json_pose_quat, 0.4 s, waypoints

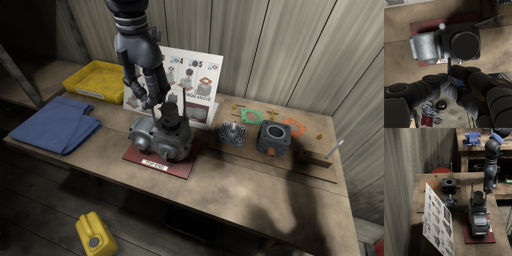R 496 215 286, 0 1 -100, -32 -95 -1, 0, tips 0 -8 175, 15 11 177, -15 2 175. Base. Camera 133 16 607, 66 14 -74, 21 -98 0
{"arm": {"position": [0.496, 0.215, 0.286], "rotation": [0.004, -0.987, 0.161, 0.002], "gripper": 0.000, "thumb": [0.000, -0.008, 0.175], "index": [0.015, 0.011, 0.177], "middle": [-0.015, 0.002, 0.175]}, "base": [0.000, 0.000, 0.000]}

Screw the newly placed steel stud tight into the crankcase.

{"arm": {"position": [0.499, 0.218, 0.285], "rotation": [0.003, -0.839, 0.544, 0.004], "thumb": [0.000, 0.006, 0.167], "index": [0.015, -0.002, 0.172], "middle": [-0.015, -0.004, 0.172]}}
